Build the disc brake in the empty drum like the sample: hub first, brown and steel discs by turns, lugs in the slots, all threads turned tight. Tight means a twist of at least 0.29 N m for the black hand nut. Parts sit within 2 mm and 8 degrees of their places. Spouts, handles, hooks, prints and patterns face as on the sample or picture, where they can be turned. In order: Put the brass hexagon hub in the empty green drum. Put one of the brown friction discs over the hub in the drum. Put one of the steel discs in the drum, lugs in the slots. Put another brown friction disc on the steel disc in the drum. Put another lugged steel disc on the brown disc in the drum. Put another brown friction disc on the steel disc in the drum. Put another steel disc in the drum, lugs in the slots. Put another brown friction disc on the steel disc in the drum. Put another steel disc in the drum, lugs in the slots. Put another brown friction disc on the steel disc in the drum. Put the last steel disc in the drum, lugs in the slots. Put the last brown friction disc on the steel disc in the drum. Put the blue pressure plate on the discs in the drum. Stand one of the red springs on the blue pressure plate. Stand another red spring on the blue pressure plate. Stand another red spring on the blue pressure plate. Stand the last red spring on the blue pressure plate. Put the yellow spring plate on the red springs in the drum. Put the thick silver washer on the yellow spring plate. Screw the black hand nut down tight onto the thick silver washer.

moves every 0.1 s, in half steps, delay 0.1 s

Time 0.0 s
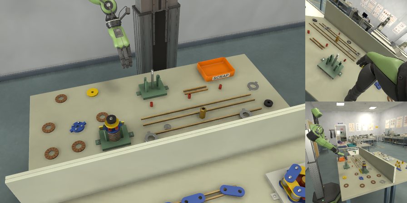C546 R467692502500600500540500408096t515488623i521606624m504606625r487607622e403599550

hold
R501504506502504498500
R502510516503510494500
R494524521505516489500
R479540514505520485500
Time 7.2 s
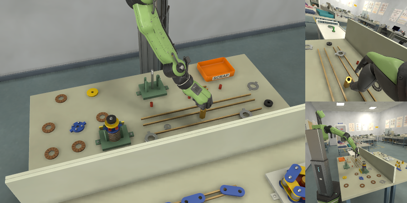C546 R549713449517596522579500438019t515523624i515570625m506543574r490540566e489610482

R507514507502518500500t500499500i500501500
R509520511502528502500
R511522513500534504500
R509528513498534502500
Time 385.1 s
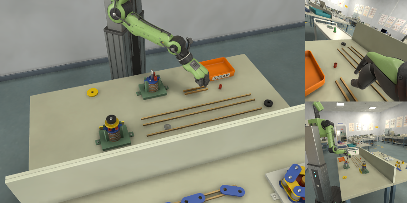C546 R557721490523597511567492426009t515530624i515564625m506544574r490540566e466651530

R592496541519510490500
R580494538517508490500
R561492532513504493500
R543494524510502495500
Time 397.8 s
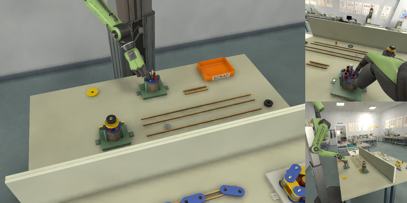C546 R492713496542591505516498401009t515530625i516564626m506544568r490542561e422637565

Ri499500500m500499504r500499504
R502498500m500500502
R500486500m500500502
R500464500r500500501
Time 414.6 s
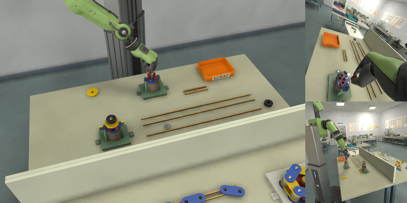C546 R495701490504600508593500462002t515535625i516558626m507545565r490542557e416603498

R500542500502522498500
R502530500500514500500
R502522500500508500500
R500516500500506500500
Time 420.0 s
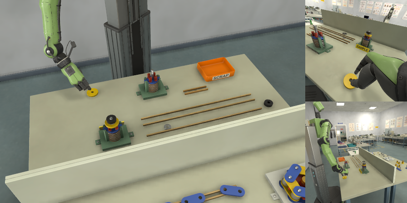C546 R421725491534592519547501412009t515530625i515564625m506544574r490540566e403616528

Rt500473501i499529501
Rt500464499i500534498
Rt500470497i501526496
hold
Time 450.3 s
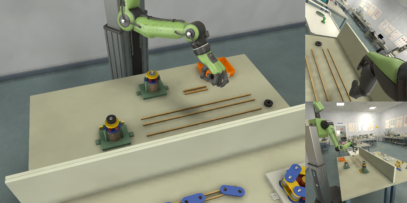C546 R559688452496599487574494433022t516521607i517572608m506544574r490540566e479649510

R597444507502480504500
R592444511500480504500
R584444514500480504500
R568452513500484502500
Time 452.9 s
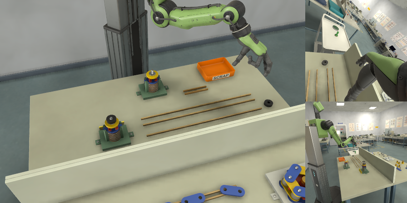C546 R590671455495599487588498452096t515488623i523606624m506607625r490540566e511644508

R500550500e498544502
R500554500e498544502
R500548500e500544500
R500542502e500544500
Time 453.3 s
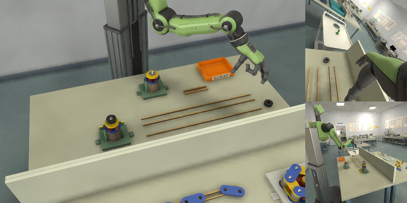C546 R590681455495599487588498452096t515488623i523606624m506607625r490540566e511652508

R500542502e500544500
R500540500e500542500
R500542500e500542500
R500540500e502542500
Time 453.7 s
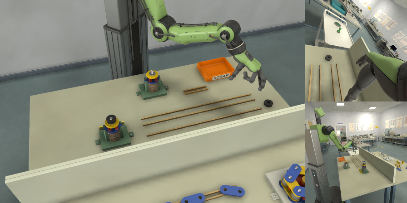C546 R590690455495599487588498452096t515488623i523606624m506607625r490540566e511661508

R500544500e500544500
R500544500e500544500
R500542500e500544500
R500542500e500544500
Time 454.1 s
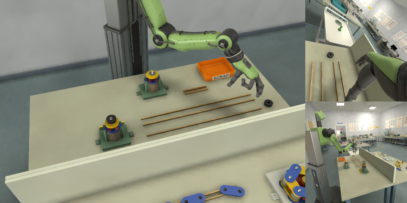C546 R590699455495599487588498452096t515488623i523606624m506607625r490540566e511670508

R500542500e502544500
R500544500e500544500
R500542500e500542500
R500540500e500542500
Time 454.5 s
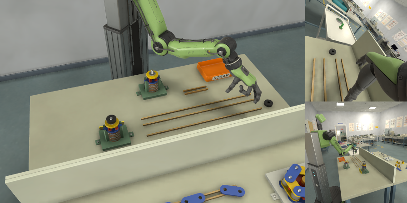C546 R590708455495599487588498452096t515488623i523606624m506607625r490540566e511679508

R500542500e500542500
R500540500e500542500
R500538500e502542500
R500532500e502542498
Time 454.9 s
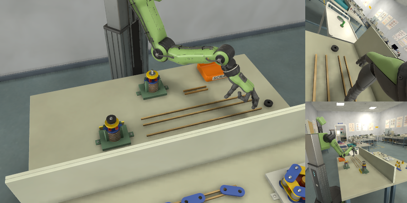C546 R590716455495599487588498452096t515488623i523606624m506607625r490540566e511688508

R500522500e504532498
hold
hold
hold
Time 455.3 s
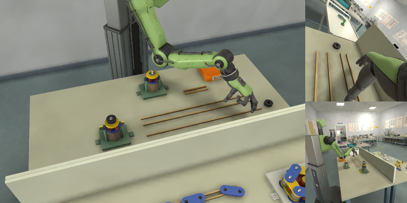C546 R590721455495599487588498452096t515488623i523606624m506607625r490540566e511694508

hold
hold
R522508500500494502500t500511502i500489502m500492500
R548514501498488502500t500515502i500484502m500488500
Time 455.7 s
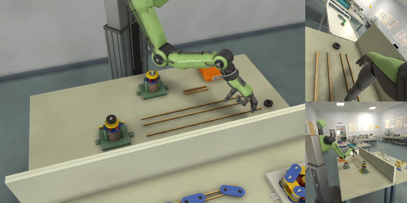C546 R590721455495599487588498452096t515488623i523606624m506606625r490540566e511694508

R577514507498480502500i500486501m500488500
R596514513496474502500i500491499m500488500
R607508522494470503500t500503500i501491499m500488500
R608506532492466503500i501497500m500489500
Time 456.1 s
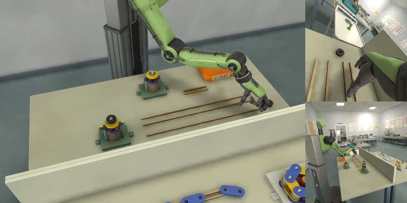C546 R607724456495599484594499466070t515504627i523588625m506590625r490540566e522688507

R600500540492466503500t500501498i500495500m500495500
R587496544492470501500t500507499m500497500
R564494536492476501500t500499500i500499500
R543496526494484501500t500505500i500496500m500495499r500501499
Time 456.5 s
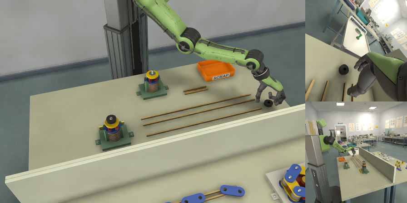C546 R626724463497597478599500487059t515508625i524582625m506582625r490540566e537675507

R522496516498492500500t500504500i500499500m500499500r500500501
Rt500503500r500500501
R500500502
Rt500502500
hold
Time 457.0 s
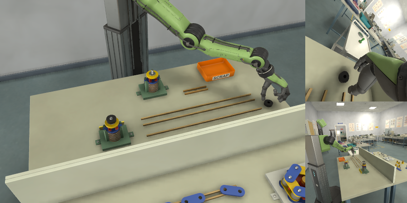C546 R630723466498597476600500493056t515510625i524581625m506581625r490540566e541670508

hold
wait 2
R499514512500498500500
R500530522500496500500
R500540524500496500500
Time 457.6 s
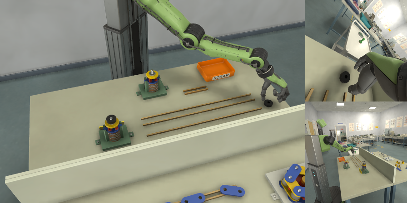C546 R630725467498597476600500494054t515512625i524581625m506581625r490540566e541671508

R502538516
R501534510500498500500
R500526504
R500514500
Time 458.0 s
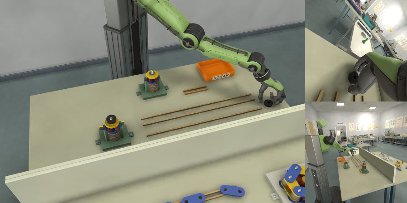C546 R630733470498597476600500495054t515512625i524581625m506581625r490540566e541672510

hold
hold
R500502500500500500500t500504500i500496500m500496500
Rt500505500i500495500m500495500
Rm500495500
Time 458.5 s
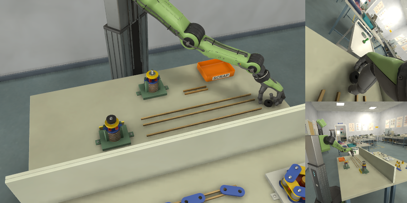C546 R630734470499597476600500495052t515513625i524580625m506580625r490540566e542671510

Rt500504500i500495500m500495500
Rt500504500i500495500m500495500
Rt500504500i500495500m500495500
Rt500505500i500495500m500495500
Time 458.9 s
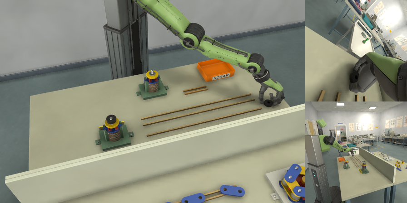C546 R630734470499597476600500495041t515518625i523575625m506573625r490540566e542671510

Rt499505500i500495500m500495500
Rt499500500i500495500m501500500
Ri500495500
Ri500495500m500500499
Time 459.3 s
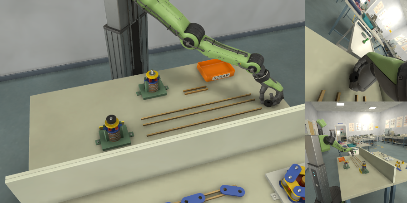C546 R630734470499597476600500495035t515521625i523570625m506570626r490540566e542671510

Ri500495500
Ri500494500
Rt501507499i500498499m500498499
Rt501513498i500496499m500495499r500500497
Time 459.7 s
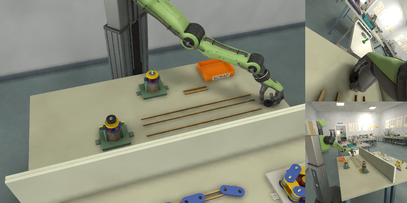C546 R630733470499597476600500495035t515519625i523567626m506570625r490540566e542671510

Rt502518496i499494498m500493498
Ri499493498r500500497
Ri499492498m500492498r500500497
Rt501515497i499491498r500500497
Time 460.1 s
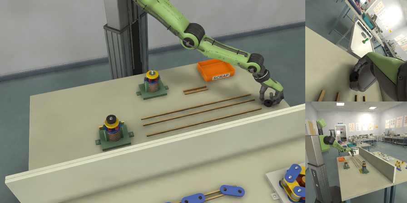C546 R630733470499597476600500495031t515522624i523567626m506570625r490540563e542671510

Rr500500497
hold
Rr500501497
hold
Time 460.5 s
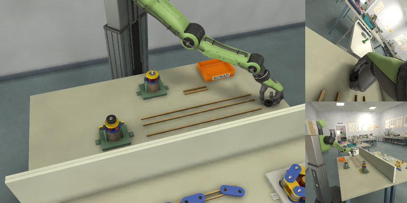C546 R630733470499597476600500495031t515522625i523567626m506569625r490540560e542671510

hold
R498500498t500516497r500501498
R498492498
R500482498
R500462496t501512497i500495498m500495498r500501499
